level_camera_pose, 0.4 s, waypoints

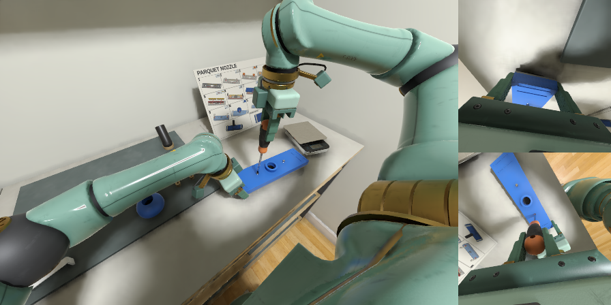R 98 238 321, -1 100 0, 17 0 -99, 31. L 27 423 284, 38 90 20, -47 0 88, 79. Base. Head -37 44. Camera 449, 0 70 72, 100 0 0
R524559330499600500517500401031 L507606321538590520453500588079 B500500500 E500500

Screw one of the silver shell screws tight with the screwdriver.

R524560330500600500432500426022 L507606321538590520453501588069
